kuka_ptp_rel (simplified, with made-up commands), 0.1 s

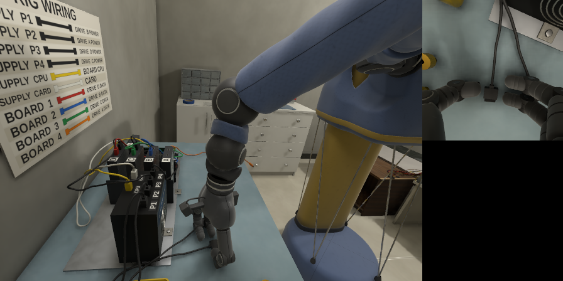R joints 109 25 121 98 47 9 -53, 470 -852 803, 2 -5 -100, -94 -34 -1, 34, tips 0 -29 158, 15 28 160, -15 27 160. Torso joints 684. Base. Camera 787 -902 1231, -91 9 -41, 7 100 7

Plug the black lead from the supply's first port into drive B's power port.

GRIP(34.2)
